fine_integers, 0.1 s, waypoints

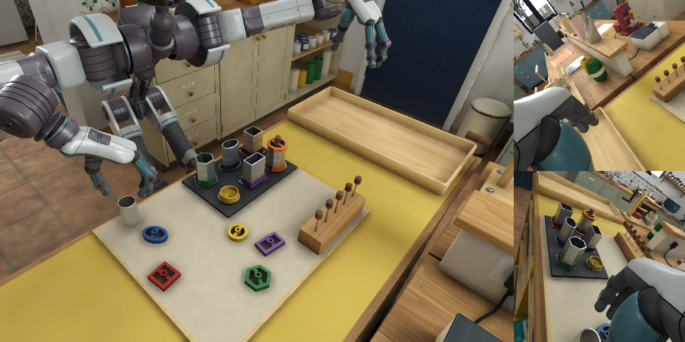R 602 -362 120, 1 1 -100, 53 85 2, 57, tips 21 19 153, 30 97 155, 5 96 155. L 673 322 296, 0 0 -100, -100 4 0, 119, tips 21 14 152, 30 -130 154, 6 -130 154. Camera 1202 -523 651, -56 52 -64, 66 75 4
60243,-36168,12013,8617,30158,231,5666,2141,1929,15303,3002,9655,15457,516,9613,15490,67335,32193,29558,-21731,22656,-7,11900,2149,1362,15191,2991,-12959,15360,582,-13011,15448

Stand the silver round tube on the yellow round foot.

60228,-36445,10928,8725,30118,1,5661,2078,1860,15306,3007,9637,15455,520,9621,15486,67420,32229,29512,-21848,22548,-53,11900,2149,1362,15191,2991,-12958,15360,582,-13010,15448
